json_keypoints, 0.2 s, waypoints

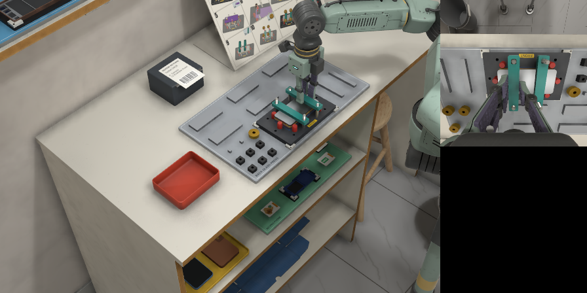R 621 -36 927, -1 0 -100, 1 100 0, 19. Base. Camera -127 984 2080, 50 -46 -73, -72 -69 -5
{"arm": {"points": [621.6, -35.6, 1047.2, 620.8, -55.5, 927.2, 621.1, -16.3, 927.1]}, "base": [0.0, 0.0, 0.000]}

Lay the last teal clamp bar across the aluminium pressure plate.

{"arm": {"points": [621.5, -35.6, 1042.2, 620.8, -52.6, 922.2, 621.0, -19.2, 922.1]}}
